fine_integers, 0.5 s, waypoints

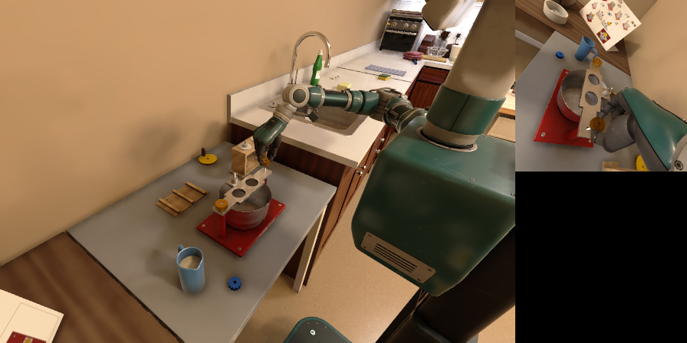R 466 -107 182, 1 1 -100, 17 98 1, 11, tips 15 29 124, 16 65 125, 7 44 63, -10 42 56, -22 42 51. Base. Camera 49 450 627, 51 -63 -58, -75 -66 7
46568,-10699,18169,2719,31184,184,1101,1541,2884,12406,1553,6529,12500,667,4443,6296,-1025,4197,5644,-2175,4164,5126,0,0,0

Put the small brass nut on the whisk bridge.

46471,-10777,17968,2699,31217,48,0,1648,4200,12053,1734,5233,12103,667,4445,6287,-1046,4217,5626,-2106,4079,5191,3,1,-2
